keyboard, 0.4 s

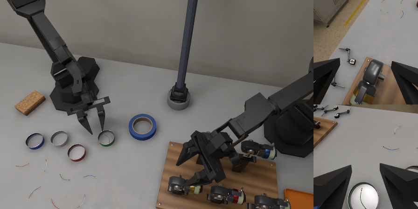R -214 732 430, 29 64 -71, -95 11 -29, 36. L 78 658 243, -62 72 -30, -21 22 95, 66. Camera 845, 0 80 59, 100 0 0

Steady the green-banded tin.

R> f37 w36 i12 e2 j9
